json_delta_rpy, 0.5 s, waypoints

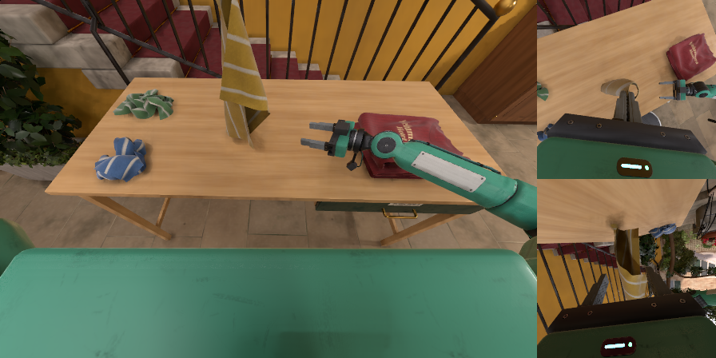R 548 -128 982, 43 88 -22, -90 44 0, 70. L 652 107 1301, 32 -34 -88, -60 -80 9, 2. Base. Head 0 57. Camera 125 -1 1382, 54 0 -84, 0 -100 0

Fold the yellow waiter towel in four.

{"right": {"rotation": {"roll": -0.1, "pitch": 0.1, "yaw": 0.0}}, "left": {"position": {"x": 0.0, "y": -0.1, "z": 0.1}, "rotation": {"roll": 0.0, "pitch": 0.0, "yaw": -0.1}}, "head": {"pan": 0.0, "tilt": -0.1}}
